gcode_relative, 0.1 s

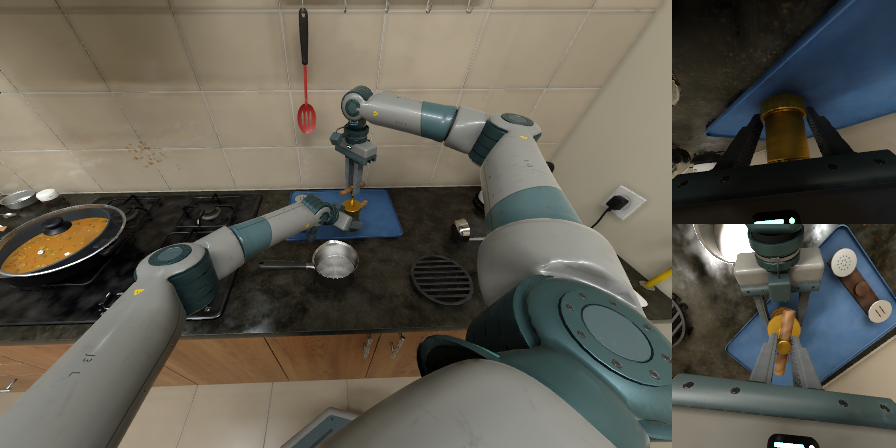R 618 -439 177, 0 0 -100, 99 12 0, 21. L 617 -437 30, 24 -69 -69, 95 32 0, 71. Head -33 43. Camera 126 -50 604, 61 -40 -69, -55 -84 0

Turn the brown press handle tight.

T1 G91 G1 X0.0 Y0.0 Z0.0 A0.2 B-0.1 C-10.9 S0.0
T2 G91 G1 X0.0 Y0.0 Z0.0 A0.0 B0.0 C0.0 S61.2
